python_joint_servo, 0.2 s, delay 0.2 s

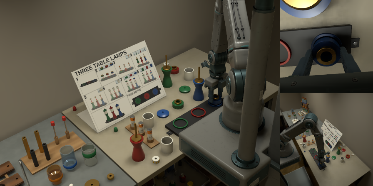R joints 37 45 3 128 -14 7 -21, 372 -212 831, 0 0 -100, 0 -100 0, 51. Torso joints 607. Base. Camera -587 909 1899, 67 -47 -57, -62 -78 -7
arm.servo_j([0.646, 0.792, 0.051, 2.231, -0.246, 0.122, -0.366])
arm.gripper.move(0.051)
torso.move(0.607)
base.move(0.000, 0.000, 0.000)

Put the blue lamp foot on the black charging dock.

arm.servo_j([0.641, 0.819, 0.043, 2.222, -0.248, 0.104, -0.365])
arm.gripper.move(0.048)
